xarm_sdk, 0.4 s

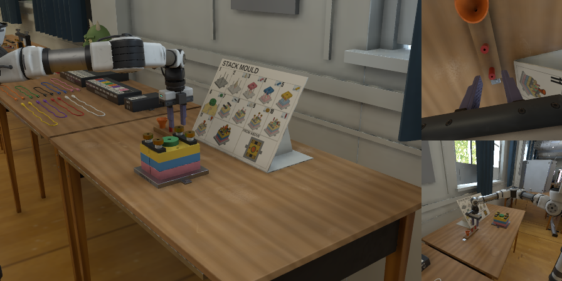R 778 236 64, 1 0 -100, 94 33 1, 36. Base. Camera 482 -1349 564, 24 91 -33, 97 -26 -2
arm.set_servo_cartesian([777.8, 235.8, 63.9, 179.7, 0.0, 109.1])
arm.set_gripper_position(278)
base.move(0.0, 0.0, 0.0)

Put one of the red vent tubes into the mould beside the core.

arm.set_servo_cartesian([778.9, 236.0, 45.9, 179.7, 0.0, 109.3])
base.move(0.1, 0.0, 0.0)
